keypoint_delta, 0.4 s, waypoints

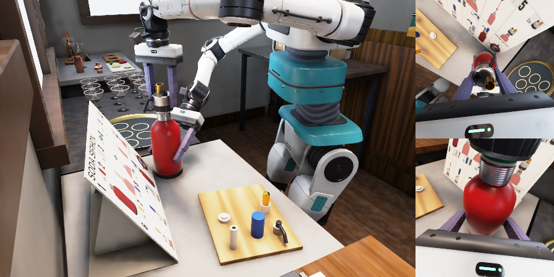R -148 479 854, -43 59 -69, -85 0 53, 93. L -140 306 867, 0 100 0, -93 0 38, 59. Base. Camera 1295, -1 45 90, 100 2 0

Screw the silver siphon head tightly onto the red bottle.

R500498499491502507509502497 L500510500509500497491500503 B500500500
